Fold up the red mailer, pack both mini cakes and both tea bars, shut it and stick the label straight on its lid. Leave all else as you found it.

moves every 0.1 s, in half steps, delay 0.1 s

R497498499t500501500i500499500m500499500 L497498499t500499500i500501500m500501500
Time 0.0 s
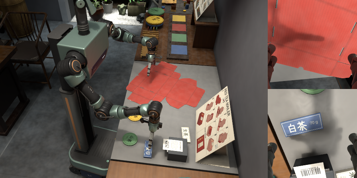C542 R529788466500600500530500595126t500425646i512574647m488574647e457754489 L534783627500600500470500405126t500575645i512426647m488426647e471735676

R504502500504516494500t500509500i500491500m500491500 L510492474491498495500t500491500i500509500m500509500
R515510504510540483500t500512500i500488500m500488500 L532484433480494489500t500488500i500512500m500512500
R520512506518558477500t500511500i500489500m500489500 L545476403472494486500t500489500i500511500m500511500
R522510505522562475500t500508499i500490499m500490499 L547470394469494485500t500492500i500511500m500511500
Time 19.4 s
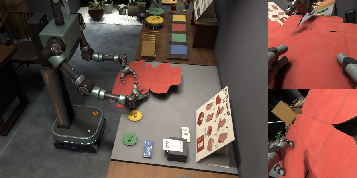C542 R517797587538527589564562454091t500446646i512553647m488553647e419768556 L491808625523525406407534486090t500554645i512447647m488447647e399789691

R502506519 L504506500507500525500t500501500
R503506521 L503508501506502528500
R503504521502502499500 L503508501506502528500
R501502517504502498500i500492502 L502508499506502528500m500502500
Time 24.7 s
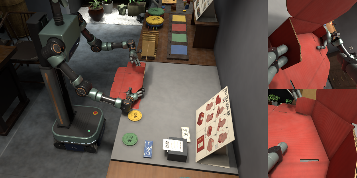C542 R505807591532522592593474474091t500445645i512553647m488553647e414772557 L504790647518531407465413465090t500554645i512447647m488447647e416782711

L521498429507464536500m500503500
L527500433512466523500m500501500
L531502442509476511500m500499500
Rt500504501 L532502455506486504500i500501500
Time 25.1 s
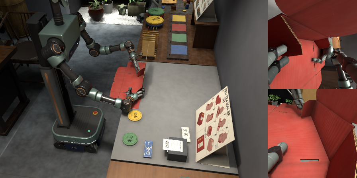C542 R505807591532522592593474474091t500445645i512554647m488553647e414772557 L509790636531540413485412455089t500554645i512446647m488448647e415784697

R501536502 L524504474
Rt500505501i500493501
hold
hold
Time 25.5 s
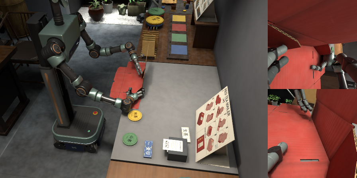C542 R505807591532522592593474474091t500445645i512554647m488553647e414772557 L511790633533541415487413453090t500554645i512447647m488448647e416784693

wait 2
L507506501
L509508500
Rt500505501i500492500
Li500500499
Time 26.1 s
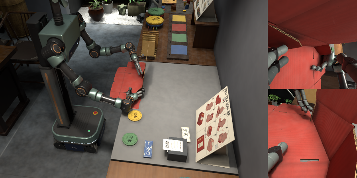C542 R505807591532522592593474474091t500445645i512554647m488553647e414772557 L512791633533541415487413453089t500554645i512448647m488448647e416783693

hold
hold
L483500530497506497500
L458498558496512491500i500499500
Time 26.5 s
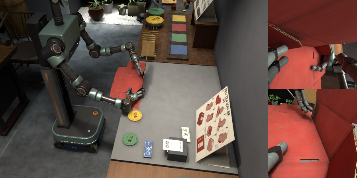C542 R505807591532522592593474474091t500445645i512553646m488553647e414772557 L510791634532540414485412454089t500554645i512448646m488448647e415784695

Rt500506501 L431500570500520480500
L413502556504526465500i500499501
L397510544510530439500
L386514533516534412500
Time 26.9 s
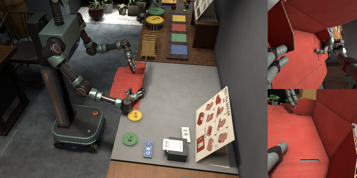C542 R505807591532522592593474474091t500445645i512553646m488553647e414772557 L492791646527536411455422456090t500554645i512446647m488448647e400787712

L389520517520532403500
Rt500506501 L398528502522528402500
L414534488525524408500
L426538482525522410500
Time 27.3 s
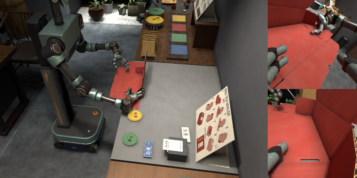C542 R505807591532522592593474474090t500446645i512553646m488553647e414772557 L470795648532531410411477461090t500554645i512447647m488448647e376786719

L439540481526520412500
L449542483526518416500
Ri500492501 L464540483527518418500
L481540478532520415500
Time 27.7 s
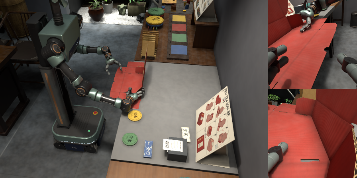C542 R505807591532522592593474474090t500446645i512553646m488553647e414772557 L458803644538527412412540474090t500554645i512447647m488448647e359784712

L500538470534522415500
Rt500505501 L528532459531520427500
L552520455525514443500
Ri500492500 L565502458516508467500
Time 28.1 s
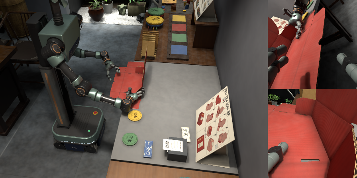C542 R505807591532522592593474474090t500446646i512553647m488553647e414772557 L462809636541525412444583498090t500554645i512447647m488448647e361786699

L559484469
Rt500505501 L537460486
L518442496
Rt500505501 L515436500
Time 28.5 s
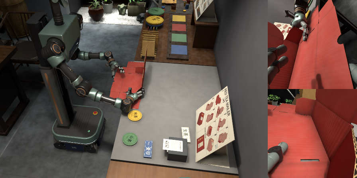C542 R505807591532522592593474474090t500446646i512553647m488553647e414772557 L469802632541526412448585501090t500555645i512447647m488448647e367788693

L523436498
L536444497
L548450494t500495501
L560462493t500492502
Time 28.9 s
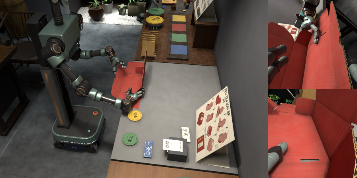C542 R505807591532522592593474474090t500446646i512553646m488553647e414772557 L475790632541526412448585501097t500562644i512447647m488448647e374789692

L566476490t500489502
L570492491t500487502
Rt500503500 L572504490t500487502
Rt500501500i500492501 L563514489t500487501
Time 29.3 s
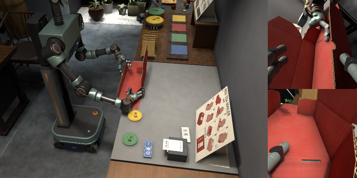C542 R506807591533522592593474473087t500449646i512553646m488553647e414773558 L487787630540526412447585501093t500557645i512447647m488448647e388790692

L549518491t500488501
Rt500500501 L531518495t500490500
Rt500499500
L509508500t500497500
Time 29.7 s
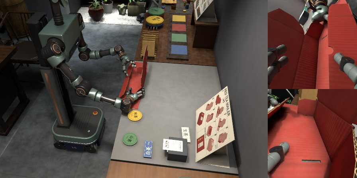C542 R506807591533522592592473473087t500449645i512553646m488553647e413773558 L493789629540526412447585501084t500548646i512447647m488448647e393789691

Rt500498500 Lt500499500
L502506505t500501500
Rt500497501 L475496528t500501500
L447490554t500503500
Rt500497500 L432506574t500504500
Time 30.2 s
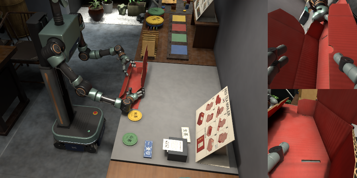C542 R506807591533521592593474473088t500448646i512552647m488553647e414773558 L490787633541526412447585501084t500549646i512447647m488448647e388790697

L438526582t500504500
Rt500496500 L471538592507504506500t500503500
L504540601512506512500
Rt500495500 L524534612511504510500
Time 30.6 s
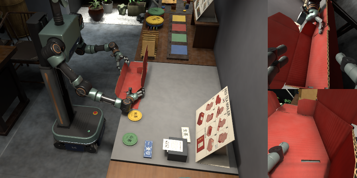C542 R506807591533522592592473473088t500448646i512552647m488553647e414773558 L479792650539530413446584504089t500553646i512447647m488447647e382785724

Ri500494501 L531524609
Rt500495500 L541504572
L553488525501500502500
Rt500494500i500494500 L560482488
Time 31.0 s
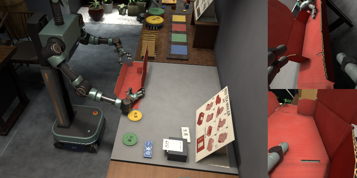C542 R506807591533522592592473473088t500448646i512553647m488553647e414773557 L486795668537534413443582508089t500553646i512447647m488447647e390777738

L564484471
L557486457
Rt500494500 L543486444
Rt500493500 L520488432
